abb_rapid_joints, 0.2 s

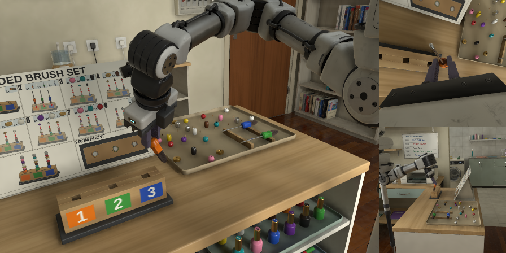R joints 7 110 -89 125 85 -98 91, 551 307 147, 46 -9 -88, 37 -88 29, 21. Torso joints 655. Base. Camera -18 516 426, 81 -44 -39, -49 -87 -3
MoveAbsJ [6.7,109.7,-88.7,125.1,85.2,-97.6,91.4], vmax, fine, tool0;
g_MoveTo 20.8;
Set_torso [655.2];
Set_base [0.0,0.0,0.0];

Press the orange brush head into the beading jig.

MoveAbsJ [-1.3,110.2,-91.3,122.0,80.5,-98.5,103.3], vmax, fine, tool0;
g_MoveTo 8.8;
Set_base [-0.1,0.1,0.0];
